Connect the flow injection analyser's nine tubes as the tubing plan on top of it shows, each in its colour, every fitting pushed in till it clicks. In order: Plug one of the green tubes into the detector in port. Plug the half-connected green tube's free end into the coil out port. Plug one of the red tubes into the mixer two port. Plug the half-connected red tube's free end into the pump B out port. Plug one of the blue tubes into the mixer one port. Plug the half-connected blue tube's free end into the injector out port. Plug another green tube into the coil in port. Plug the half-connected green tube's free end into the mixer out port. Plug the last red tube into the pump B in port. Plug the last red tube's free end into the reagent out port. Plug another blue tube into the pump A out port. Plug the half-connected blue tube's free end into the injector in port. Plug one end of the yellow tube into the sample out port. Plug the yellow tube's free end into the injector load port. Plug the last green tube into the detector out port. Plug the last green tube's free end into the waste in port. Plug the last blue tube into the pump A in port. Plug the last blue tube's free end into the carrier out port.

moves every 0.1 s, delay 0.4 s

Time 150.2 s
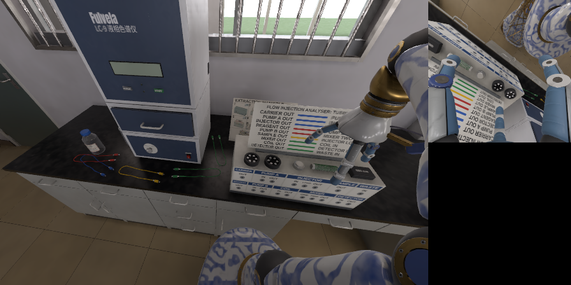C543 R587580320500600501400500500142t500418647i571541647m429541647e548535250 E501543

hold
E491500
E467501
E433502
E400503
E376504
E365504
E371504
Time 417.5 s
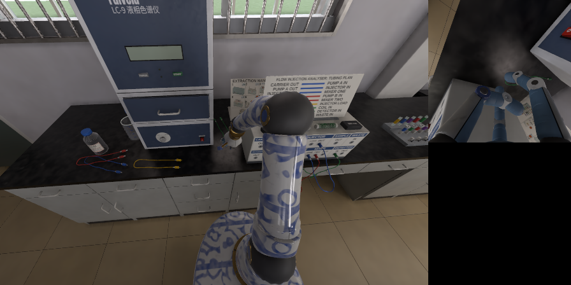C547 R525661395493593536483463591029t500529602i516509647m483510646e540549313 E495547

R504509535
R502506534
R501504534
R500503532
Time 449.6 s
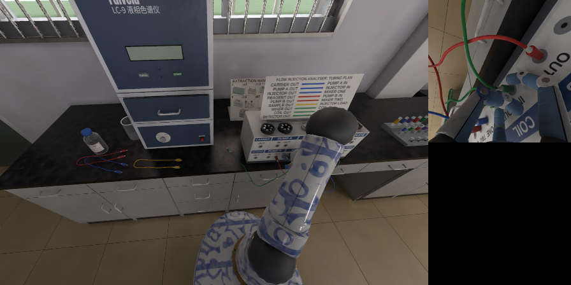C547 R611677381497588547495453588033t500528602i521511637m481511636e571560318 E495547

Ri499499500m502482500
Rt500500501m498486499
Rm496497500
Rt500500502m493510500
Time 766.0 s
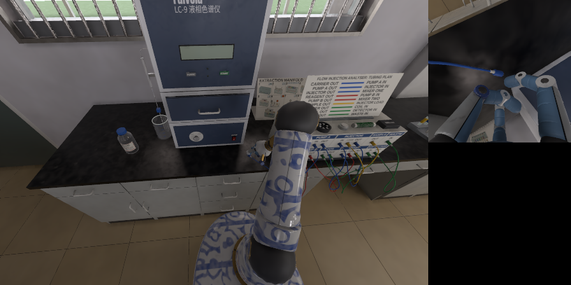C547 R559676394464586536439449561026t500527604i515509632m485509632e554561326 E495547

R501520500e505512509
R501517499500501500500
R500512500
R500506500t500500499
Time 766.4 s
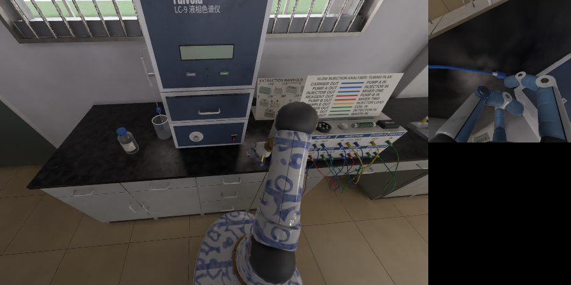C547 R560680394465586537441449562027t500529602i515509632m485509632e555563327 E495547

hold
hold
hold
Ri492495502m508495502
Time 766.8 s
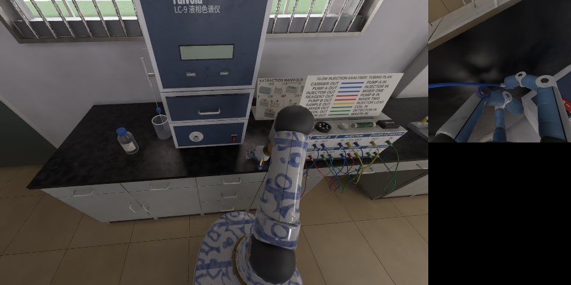C547 R560687394465586538442449563027t500528602i515509632m485509632e557568330 E495547

Rt500500501i487492490m513492491
Ri486492488m514492488
Rt500500501i486493487m513493487
Ri486496487m514496487
Ri484499487m516499487
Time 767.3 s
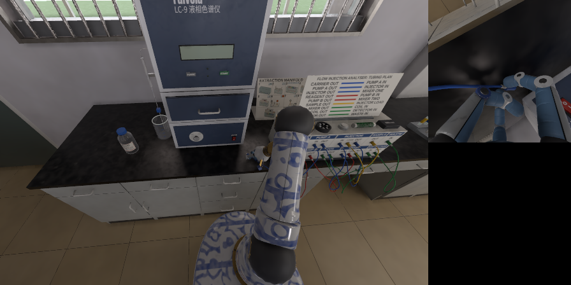C547 R560688394465586538442449563021t500529601i512507634m488507633e557568331 E495547

Rt500500498i484501487
Rm516501488
hold
hold
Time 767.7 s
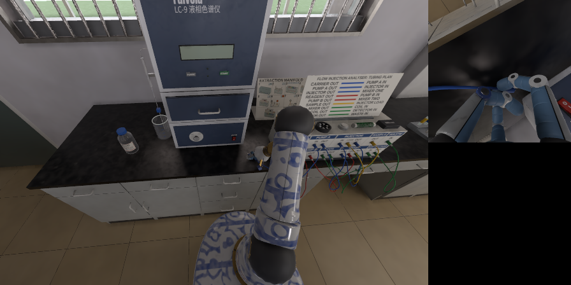C547 R560688394465586538442449563014t500528602i508500626m491500626e557568331 E495547

R502489497
R505478493
R509472488500502500500
R513472484499504500500
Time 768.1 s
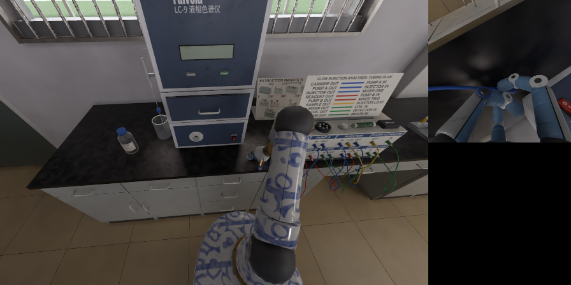C547 R560688394465586538442449563014t500529600i508501626m492501626e557568331 E495547

R521472478499507499500
R528472471498510499500
R532472467498511499500
R534471466498512499500
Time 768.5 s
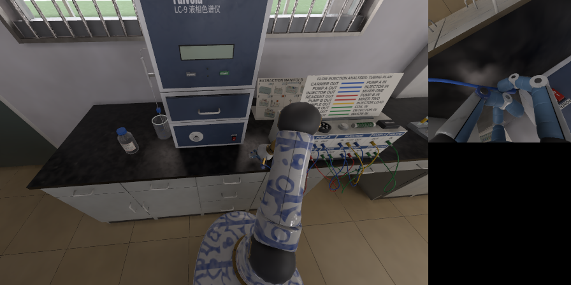C547 R562680391466586538443449564014t500529600i508501626m492501626e556562326 E495547

R537470469498514499500
R538469473498515499500
R540468479498516500500
R543467483498517500500
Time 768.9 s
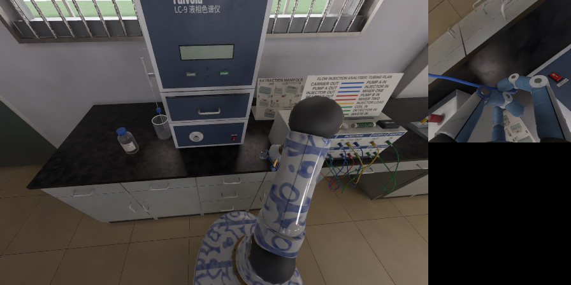C547 R576667378474587542452451573014t500528600i508501626m492501626e556552315 E495547

R543468488499517500500e496494488
R543470494500518500500
R536484505500516500500
R530499515500514499500
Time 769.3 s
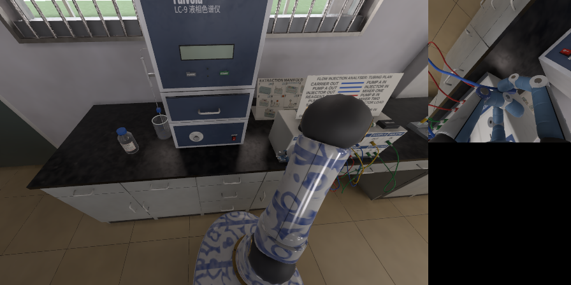C547 R593653367484588545470452583014t500529600i508501626m492501626e555544303 E495547

R519512519500509499500
R508518516500504499500
R503519512
R500516509
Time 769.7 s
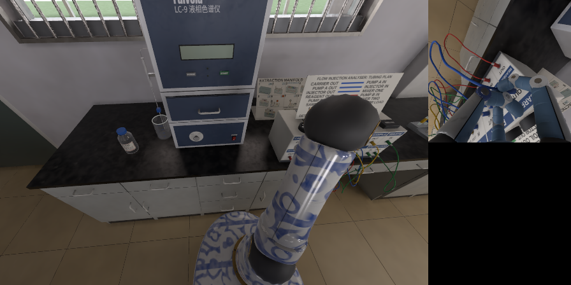C547 R608643366493588547489453587014t500528600i508501626m492501626e555543301 E495547

R499510505500501500500
hold
hold
hold
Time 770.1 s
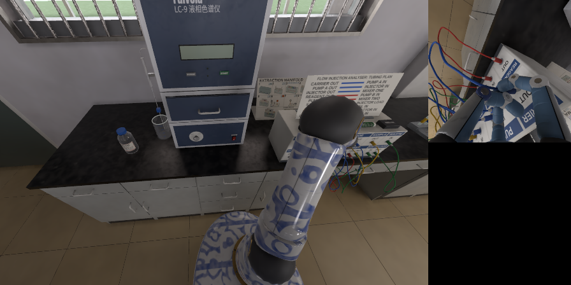C547 R613651373498588547496453588014t500529600i508501626m492501626e558548308 E495547

hold
R500501502
R500502505
R501502506
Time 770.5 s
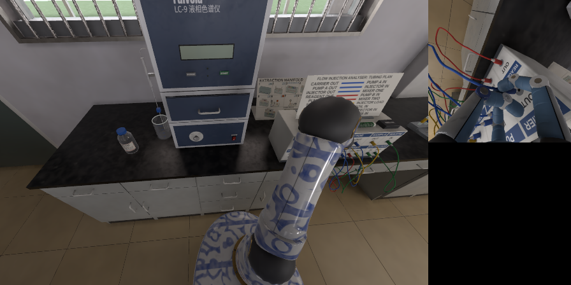C547 R613652374498588547497453588014t500529600i508501626m492501626e559549310 E495547

R501501506
R502501506
R501501506
R501501505
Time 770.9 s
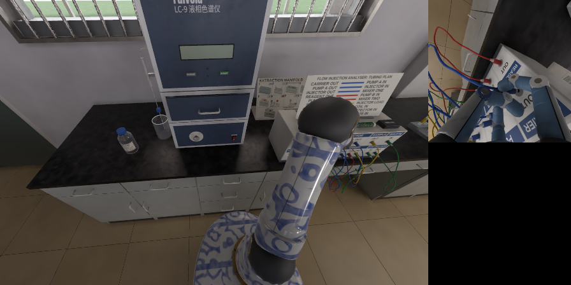C547 R613653375498588547497453588014t500528600i508501626m492501626e559550310 E495547

R500499505
R499497505
R498496505
R498497506
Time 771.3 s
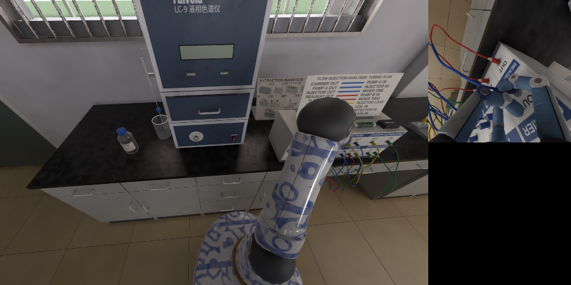C547 R614654378498588547497453588014t500529600i508501625m492501626e560551312 E495547

R498498506
hold
hold
hold
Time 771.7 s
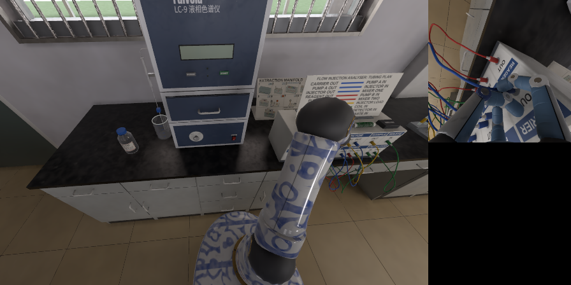C547 R614653379498588547497453588014t500528600i508499624m492500624e559551313 E495547

hold
hold
R499500507
R498500511
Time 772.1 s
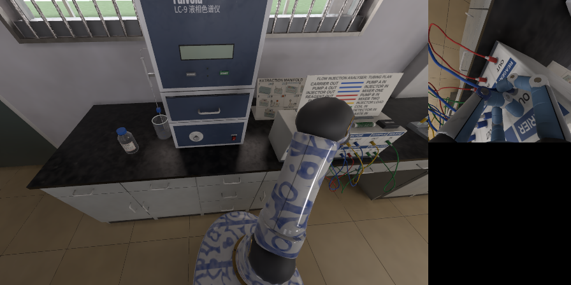C547 R613652379498588547497453588014t500529600i508499624m492499624e559551313 E495547

R497500513t500500502
R497500514m516504492
R497500513t500499500m516504492
R497500511
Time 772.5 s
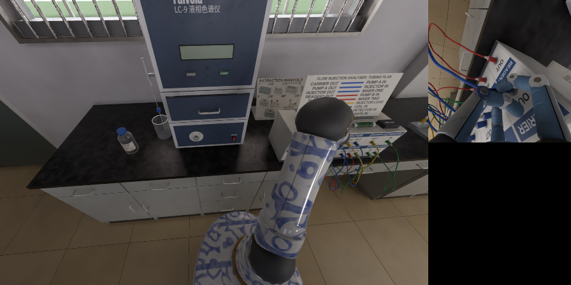C547 R613652380498588547497453588014t500529600i508498623m491499623e559551313 E495547

hold
hold
R499500504
R501500499
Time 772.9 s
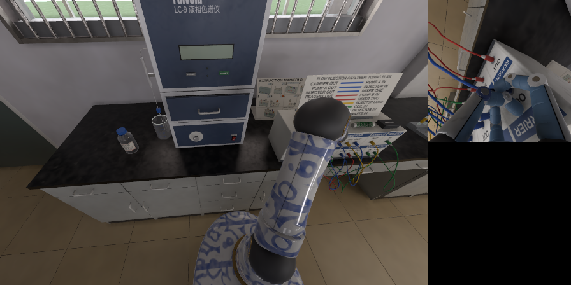C547 R613652382498588547497453588015t500528601i507495621m491495622e559552315 E495547

R502500496
R501500495
R500500496
hold
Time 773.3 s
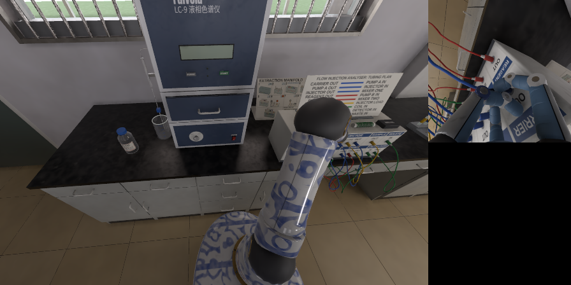C547 R613652382498588547497453588015t500528601i507495621m491495622e559552314 E495547

hold
hold
hold
hold
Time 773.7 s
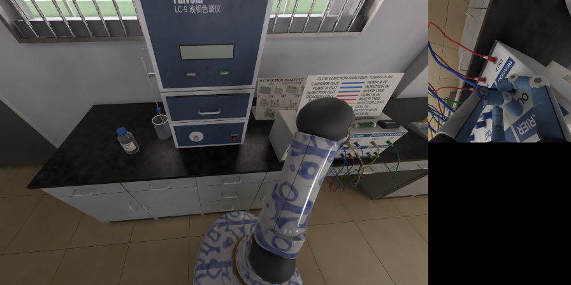C547 R614653379498588547497453588013t500527601i507500624m492500625e559551313 E495547

hold
R501499499
hold
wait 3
Ri506503507m492504508
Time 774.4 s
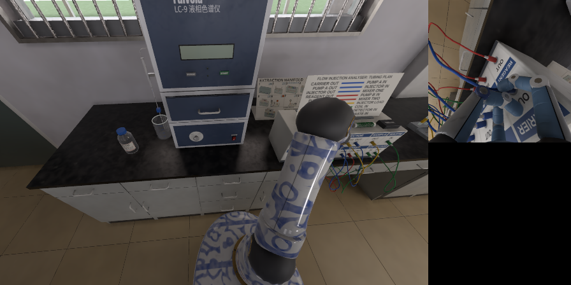C547 R614652379498588547497453588013t500528601i508501625m492501625e559551313 E495547

Rt500500499i514509510m486509510
Ri513512510m487511510
Ri514514508m491508507
Rt500501501i499502505m503500504
Ri492495502m508496502
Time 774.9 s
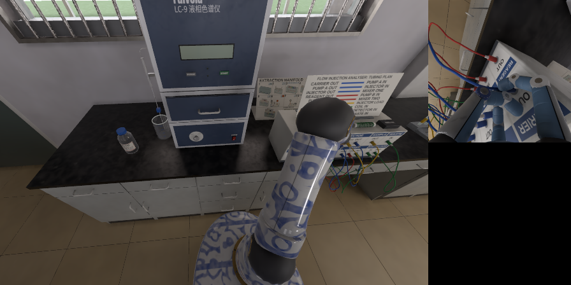C547 R614652379498588547497453588016t500527601i510502628m489503629e559551313 E495547

Rt500501502i492494502m508496502
Ri493495502m506497502
Ri497498503m502499503
Ri499500504m500500504
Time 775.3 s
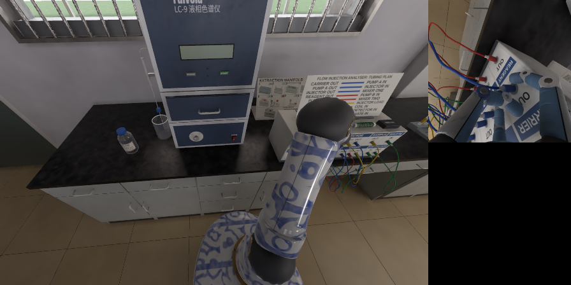C547 R614652379498588547497453588034t500528601i521513639m481510638e559551313 E495547

Ri502501504m498501504
Ri503502504m497502504
Rt500500499
hold
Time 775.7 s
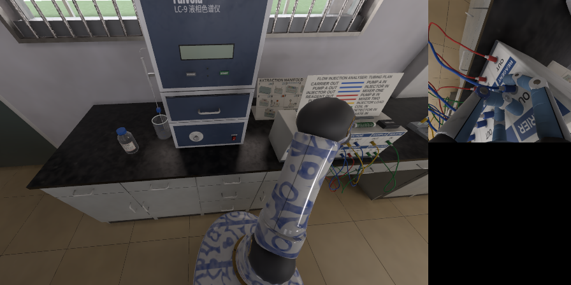C547 R614652379498588547497453588023t500529602i513508642m487507641e559551312 E495547

R499500501t500499499
hold
hold
Rt500500501
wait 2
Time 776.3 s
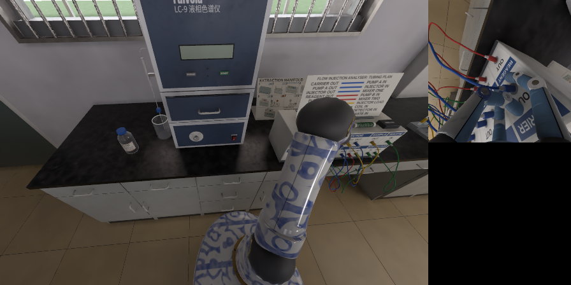C547 R614652379498588547497453588028t500528601i517510646m483509646e559551313 E495547

R500493498
R500486497
R500482494
R501481493
R501479491
R501479490
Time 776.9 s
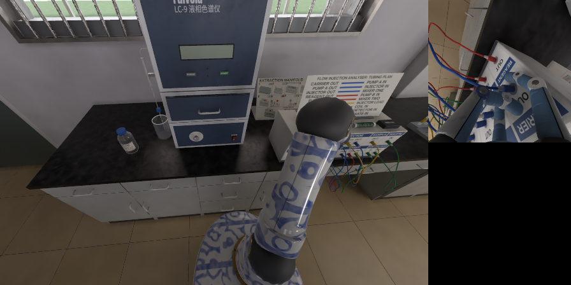C547 R613651379498588547497453588028t500528602i517510646m483509646e559551312 E495547

R500487493
hold
hold
hold
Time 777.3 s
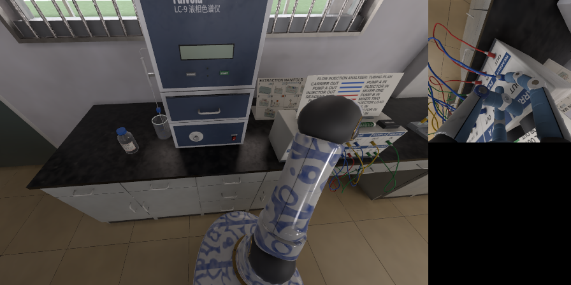C547 R614645377498588547497453588028t500528602i517510646m483509646e557547307 E495547

hold
R500491496t500475526i488493486m512493486e495497497
R499481493500501500500t500465527i493496486m507496486
R495472497499504500500t500465521i501501489m499501489
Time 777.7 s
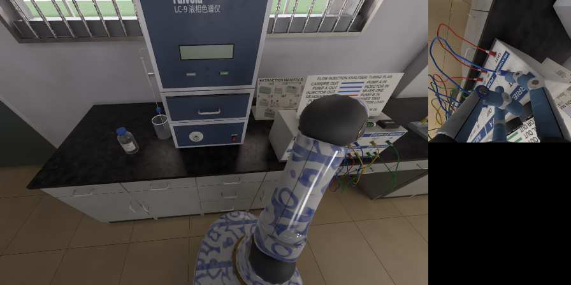C547 R614640374498588547497453588028t500528602i517510646m483509646e556546305 E495547

R491466506498508500500t500471511i511507497m489507497
R486461517497512501500t500476506i513509498m487509498
R483458523497515501500t500478505i515509501m485509501
R482458526497516500500t500486501i511506501
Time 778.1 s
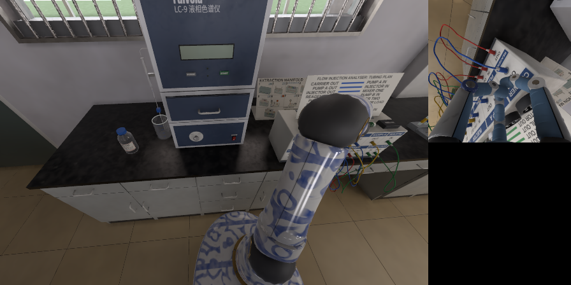C547 R613635373499588547498453588000t500504623i509504635m490504635e554544303 E495547

R481458526497516500500
R483461524497515501500t500498500
R485464522497514501500
R487471518497512500500
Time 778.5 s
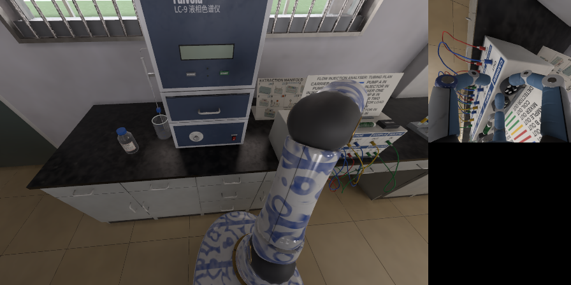C547 R607618380506590542515457589041t500471634i525514633m475514633e547541300 E495547

R490479514498509500500
R494488508
hold
hold
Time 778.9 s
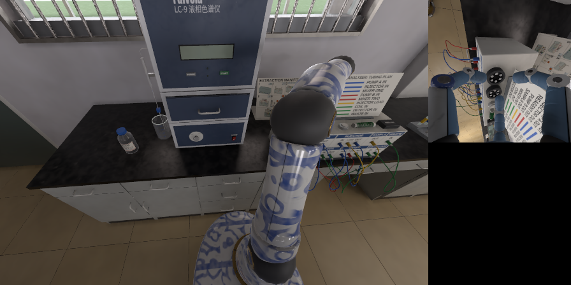C547 R601603388514592537533461586049t500467634i528516634m472516633e540542303 E495547

hold
hold
hold
hold
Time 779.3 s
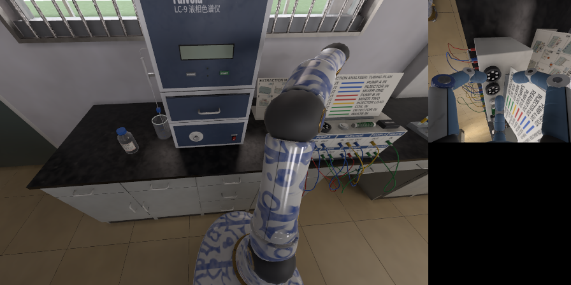C547 R598597391516593534539463584049t500467634i528517634m472516633e539544306 E495547

hold
hold
hold
hold
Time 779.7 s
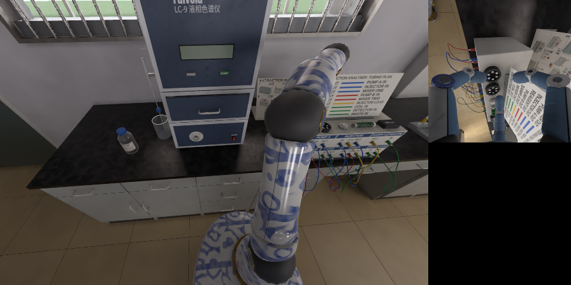C547 R598597391516593534539462584049t500467634i528517634m472516633e539544306 E495547

hold
hold
hold
hold
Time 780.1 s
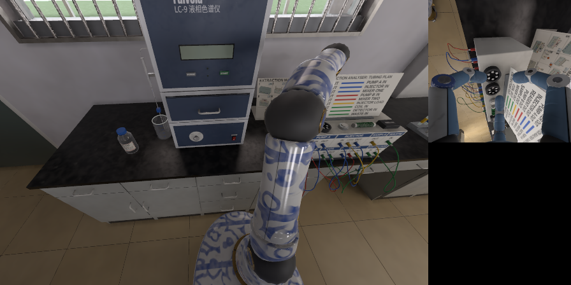C547 R598597391516593534539462584049t500467634i528517634m472516633e539544306 E495547

done
